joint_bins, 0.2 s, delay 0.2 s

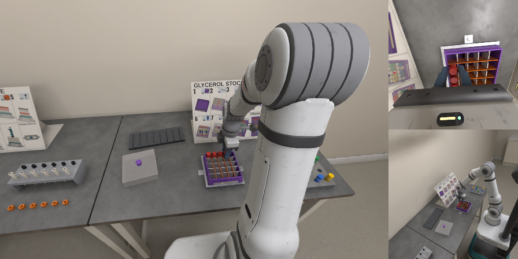R joints 8 14 127 0 40 83, 453 -55 864, -1 0 -100, -100 2 1, 29. Torso joints 402. Base. Camera 6 140 1439, 73 -9 -68, -12 -99 0

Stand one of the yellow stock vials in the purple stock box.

147 122 129 128 134 109 67 128 128 128 128
